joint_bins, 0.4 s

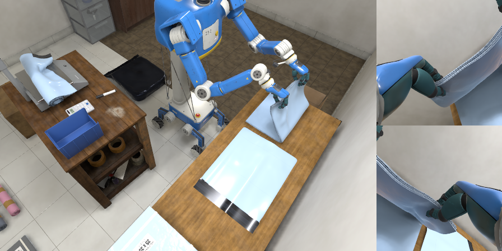R joints 36 13 -10 103 0 -79 24, 694 -137 1003, 38 -1 -93, 93 -2 38, 5, tips 26 26 126, 21 49 125, 6 43 122. L joints 42 16 -21 98 1 -78 33, 701 75 1003, 38 -1 -92, -92 3 -38, 6, tips 5 -26 125, 21 -43 123, 7 -51 126. Torso joints 604. Base. Camera 805 -1058 1967, -35 44 -83, 77 64 1

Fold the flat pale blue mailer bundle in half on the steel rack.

128 128 128 129 128 127 128 0 128 128 128 128 128 128 128 128 128 128 128 128 129 128 128 128 0 128 128 128 128 128 128 128 128 128 128 128 128 128
